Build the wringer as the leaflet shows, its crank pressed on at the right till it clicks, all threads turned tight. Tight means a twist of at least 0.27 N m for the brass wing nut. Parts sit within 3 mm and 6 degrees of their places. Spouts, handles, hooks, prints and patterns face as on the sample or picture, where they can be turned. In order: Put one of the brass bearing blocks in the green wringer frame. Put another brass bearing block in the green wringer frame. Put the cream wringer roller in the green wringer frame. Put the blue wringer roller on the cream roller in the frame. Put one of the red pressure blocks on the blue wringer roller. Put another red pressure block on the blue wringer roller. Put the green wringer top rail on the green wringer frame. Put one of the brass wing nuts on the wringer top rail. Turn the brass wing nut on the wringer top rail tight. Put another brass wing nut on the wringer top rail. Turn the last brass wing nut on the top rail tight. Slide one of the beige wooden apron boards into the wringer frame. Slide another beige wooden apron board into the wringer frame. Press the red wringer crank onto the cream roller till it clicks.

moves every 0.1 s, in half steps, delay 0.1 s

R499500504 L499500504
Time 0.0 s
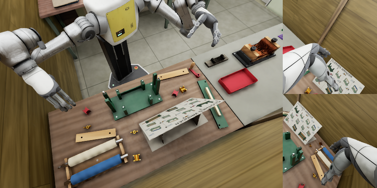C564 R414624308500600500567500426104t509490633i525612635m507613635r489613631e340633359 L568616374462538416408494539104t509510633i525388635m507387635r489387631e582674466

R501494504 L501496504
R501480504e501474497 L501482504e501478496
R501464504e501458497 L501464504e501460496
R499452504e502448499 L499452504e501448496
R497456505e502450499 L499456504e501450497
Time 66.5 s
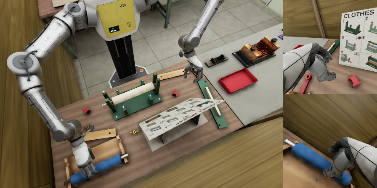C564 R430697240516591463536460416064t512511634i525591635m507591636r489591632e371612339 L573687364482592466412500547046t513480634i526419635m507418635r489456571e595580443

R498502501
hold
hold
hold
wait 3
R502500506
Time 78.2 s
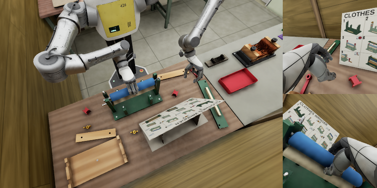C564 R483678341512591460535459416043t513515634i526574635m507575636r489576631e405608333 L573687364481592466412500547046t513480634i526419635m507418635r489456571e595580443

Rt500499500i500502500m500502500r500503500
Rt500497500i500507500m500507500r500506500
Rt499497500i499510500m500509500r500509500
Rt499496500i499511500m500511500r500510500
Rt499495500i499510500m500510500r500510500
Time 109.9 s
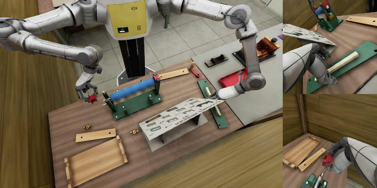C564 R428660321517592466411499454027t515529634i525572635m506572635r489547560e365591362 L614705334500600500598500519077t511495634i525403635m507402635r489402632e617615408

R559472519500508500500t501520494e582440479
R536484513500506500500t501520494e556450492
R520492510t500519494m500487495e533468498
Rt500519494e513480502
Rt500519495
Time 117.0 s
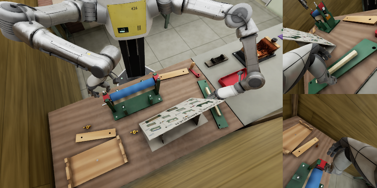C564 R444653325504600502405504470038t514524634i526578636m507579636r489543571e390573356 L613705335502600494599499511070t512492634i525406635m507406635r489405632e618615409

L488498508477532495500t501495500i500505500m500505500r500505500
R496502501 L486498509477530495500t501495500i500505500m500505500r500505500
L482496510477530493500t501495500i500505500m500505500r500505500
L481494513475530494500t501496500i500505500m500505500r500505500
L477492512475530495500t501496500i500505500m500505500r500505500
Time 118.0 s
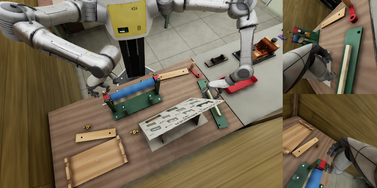C564 R444653325504600502405504470038t514524634i526578636m507579636r489543571e390574356 L605702338498589455592484463043t514480634i525421636m507421636r489420632e623609421

L468492517475530494500t501495500i500505500m500506500r500505500
L466490518475530494500t501495500i500505500m500506500r500506500
L463490516475530495500t501495500i500505500m500506500r500506500
L463490516475530495500t501495500i500506500m500506500r500506500
L463490516475528494500t501495500i500506500m500506500r500506500
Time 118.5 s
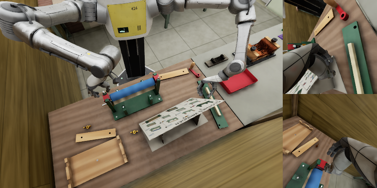C564 R444653325504600502405504470038t514524634i526578636m507579636r489543571e390574356 L595699341486576436576467444025t515472634i525430636m507432636r489430632e625607429

L461490517475528494500t501495500i500506500m500506500r500506500
L459490516475528494500t501495500i500506500m500506500r500506500
L459490518475528494500t501495500i500506500m500506500r500506500
L459490516473528494500t501495500i500506500m500506500r500506500
L459488516473528494500t501495500i500506500m500505500r500506500
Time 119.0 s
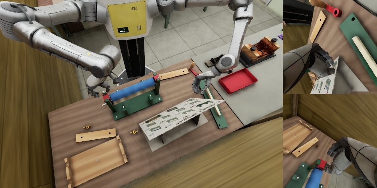C564 R444653325504600502405504470038t514524634i526578636m507579636r489543571e390574356 L585695344473561426559449437008t516464634i525440636m507441636r489439632e627606435

L457490516473528494500t501495500
L458490518472528492500t501495500i500503499
L458490518472528492500t501495500
L457488516472528492500t501495500
L456488514472526492500t500497499i499502499m500501499
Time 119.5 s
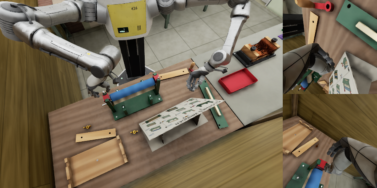C564 R444653325504600502405504470038t514524634i526578636m507579636r489543571e390574356 L574692348457544421540431440000t517457635i525445635m507445636r489444632e628606441

L457488516472526492500t501493497i499505498m499502498
L455488517472526492500t500494498i499504499
L455488517472526492500t500497499i499503500m500501500e499498503
L454488515472526490500t500497499i499503499
L456488514472524490500t500497499
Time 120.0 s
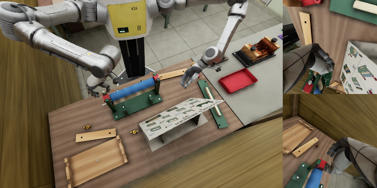C564 R444653325504600502405504470038t514524634i526578636m507579636r489543571e390574356 L562688352442528424521415452000t517456634i525445636m506446635r489444632e628607444

L456488514470524491500t500496499
L456490514470524491500t500496499
L456490514470524491500t500496499
L456490514470524491500
L458488514470524491500
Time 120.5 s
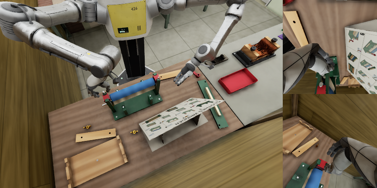C564 R444653325504600502405504470038t514524634i526578636m507579636r489543571e390574356 L551684355428515432505404473000t517456634i525445635m507446635r489444632e629609445

L458488514470522491500
L458488514469522489500
L459490511469522489500
L459490511469520489500
L462490513469520489500
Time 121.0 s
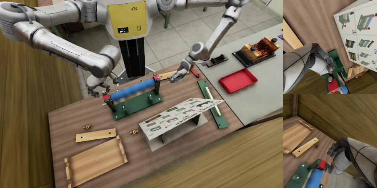C564 R444653325504600502405504470038t514524634i526578636m507579636r489543571e390574356 L541681359416505445494400501000t517456634i525445635m507446635r489444632e629613445

L461488511467520490500
L461490511469520489500
L467492509474516492500
L475492508481512494500
L485496505488508496500
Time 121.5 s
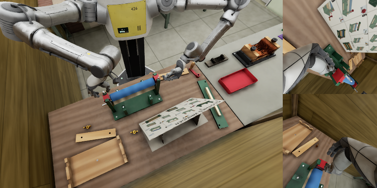C564 R444653325504600502405504470038t514524634i526578636m507579636r489543571e390574356 L532678361409500459487405527000t517456634i525445635m507446635r489444632e629618444

hold
L496502501
L497502503
hold
L499500503
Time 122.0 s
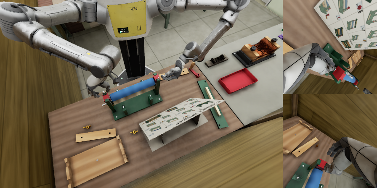C564 R444653325504600502405504470038t514524634i526578636m507579636r489543571e390574356 L530677362408500461487406531000t517456634i525445635m507446635r489444632e629619444

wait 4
L496502501
L489502497
L484500495
L484500495
L487500498
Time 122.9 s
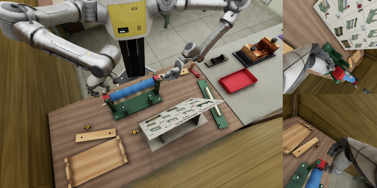C564 R444653325504600502405504470038t514524634i526578636m507579636r489543571e390574356 L529677361408500461487406531000t517456634i525445635m507446635r489444632e629618441

L491500499
L494500500
L494502500
hold
hold
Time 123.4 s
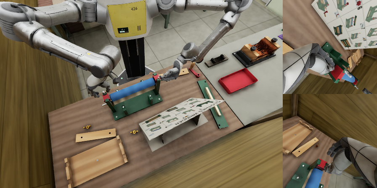C564 R444653325504600502405504470038t514524634i526578636m507579636r489543571e390574356 L527677360408500461487406531000t517456634i525445635m507446635r489444632e628616437

hold
L499500503
L501500504
L504500505
L506502504
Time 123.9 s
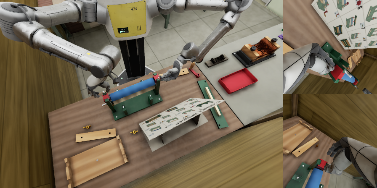C564 R444653325504600502405504470038t514524634i526578636m507579636r489543571e390574356 L527677360408500461487406531000t517456634i525445635m507446635r489444632e628616437

hold
hold
hold
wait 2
L499500503
hold
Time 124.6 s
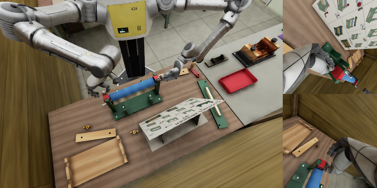C564 R444653325504600502405504470038t514524634i526578636m507579636r489543571e390574356 L528677361408500461487406531000t517456634i525445635m507446635r489444632e628617439

hold
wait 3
L494500502
L492500501i500502499
L491502499
L493502498i499503499
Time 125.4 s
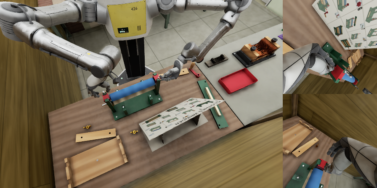C564 R444653325504600502405504470038t514524634i526578636m507579636r489543571e390574356 L527677361408500461487406531000t517456634i525445635m507446635r489444632e628616439

L494502500
L494500500t500497499i499503499
hold
hold
L501500504
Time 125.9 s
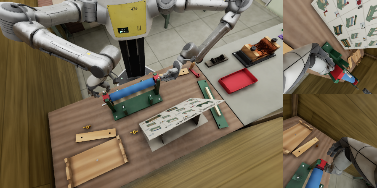C564 R444653325504600502405504470038t514524634i526578636m507579636r489543571e390574356 L526677360408500461487406531000t517456634i525445635m507446635r489444632e628616436

L504500505
L506502504
L506502504
hold
hold
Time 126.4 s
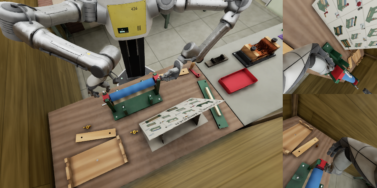C564 R444653325504600502405504470038t514524634i526578636m507579636r489543571e390574356 L528677361408500461487406531000t517456634i525445635m507446635r489444632e628617439

hold
hold
hold
L499500503
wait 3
Rt500498500i500501500m499499499
Rt498492502i498510502m499490494
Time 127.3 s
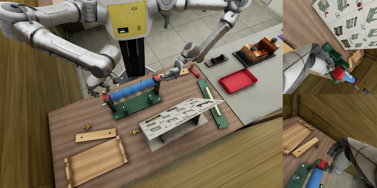C564 R444653325504600502405504470038t514524634i526578636m507579636r489543571e390574356 L528677361408500461487406531000t517456634i525445635m507446635r489444632e629617440

Rt497480502i496522502m498473475
Rt495473499i493526499m499473459
Rt497476497i494522496m502483457
Ri495512497m501494476
Rm500499489
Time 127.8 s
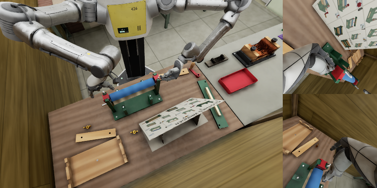C564 R444653325504600502405504470065t510496634i519607636m506548593r489543571e390574356 L528677361408500461487406531000t517456634i525445635m507446635r489444632e629617440

Rm500500495
hold
R491502499496498499500t501506501i500497501 L505502503503498501500t500500499i500499500m500496500r500497500
R479504494491494499500t502510501i500494501 L518504503507494502500t497516501i502483502m500482502r500485502
R460508488485488501500t502512501i500491501 L535508503516488505500t494533501i502465502m500464502r500466501
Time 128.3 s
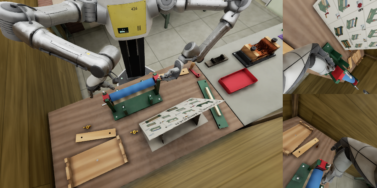C564 R443653324504600500405504469068t509494634i517609635m506547580r489543571e390574357 L529678361408500460487405530000t517457634i525444636m507443635r489442632e629617440

R443516481477482501500t502511500i500490500 L549510503525482506500t494535500i500464500m500464500r500465499
R432524474473478502500t502510500i500490499 L560512503530480507500i498476498m500477498
R431536470472474503500t502510500i500491499 L564512502530478509500m500490498r500489498
R434550467473472507500t502510500i500491500e453514516 L563514500530478509500
R440562465475472508500t502510500i500491500e463522508 L563514498530476509500r500498500
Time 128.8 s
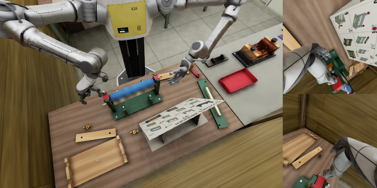C564 R431657318504598483411496454044t512510634i517593635m506547580r489543571e377575362 L542680361415505448490401508074t511494634i525404636m507404636r489404631e630614449

R445576461482470510500t502510500i500490500e469530502 L561514499530476509500
R448588458490468514500t501508500i499489500 L558514498528476510500
R450594457498466513500t500499500i500498500 L554514497528476508500
R455596458506468513500t500503499i501493499m500500498r500500498 L551514496528474508500
R459594459514468510500t500498500i500497500m500501500r500500501 L551514494528474508500
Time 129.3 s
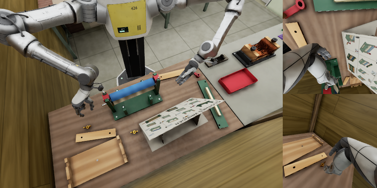C564 R416679306502596473430482431026t514521634i517580635m506547580r489543571e369583362 L559684359428515432500402478076t511495634i525403636m507402635r489402631e629608453

R462588460520470508500t500503500m500500501r500500501 L550512492528474508500
R462580462525472506500i500499500m500500501 L550512492528474508500
R460570463527474504500t500507499i500493499m500500498r500500498e498524494 L546514491528474508500
R466558467523476501500t500501500i499499500m500501500r500500501 L544514492528474508500
R473542475517482501500t500502500i500498500m500500501r500500501 L543514490528472508500
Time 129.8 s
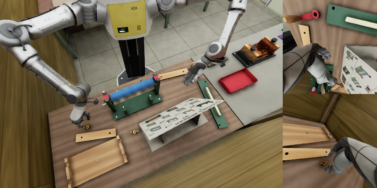C564 R406700297500600493451494413018t515526633i517574635m506547579r489543570e366593361 L573688356443529423515412456076t511495634i525403636m507402635r489402631e629605453

R483526487510488499500t500498501i500503501r500500501 L542512488526472508500
L540512487526472508500
R497504499 L538512487526472508500
L537512486526472508500
L535514484526472508500e498498473
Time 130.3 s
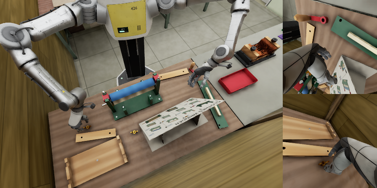C564 R403704294500600500457500410021t514525634i517577636m506547580r489543572e366595360 L584691353460544419534426443076t511495634i525403636m507402635r489402631e629605450

L533512485525472506500
L530512484525470506500
L530512484523470507500
L530512484524470509500
L529510484524470509500
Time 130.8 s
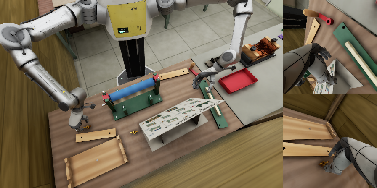C564 R403704294500600499457500410021t514525634i517577636m506547580r489543572e366596360 L594695348477559423555442439076t511495634i525403636m507402635r489402631e628606444

L526510483523470507500
L526510483523470507500
L524510484525470506500
L522510484523470507500
L520510483523470507500
